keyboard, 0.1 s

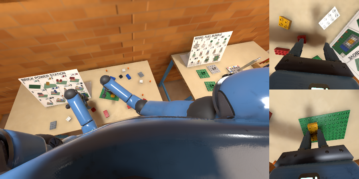R -203 766 332, 1 100 0, -99 1 15, 24. L -412 764 226, 0 100 0, -51 0 86, 70. Base. Camera 1571, 0 90 43, 100 0 0

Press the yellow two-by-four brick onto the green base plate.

R> a2 f3 x24
